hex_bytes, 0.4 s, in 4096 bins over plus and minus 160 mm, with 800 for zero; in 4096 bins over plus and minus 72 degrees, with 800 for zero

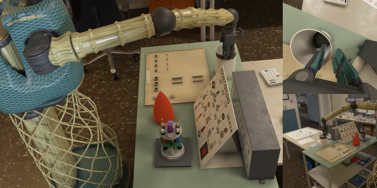R 325 1176 1561, 0 100 -1, 4 -1 -100, 30. Base. Camera 1349, -9 67 74, 99 13 0

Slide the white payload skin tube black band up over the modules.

808802803800800800FFF800800800
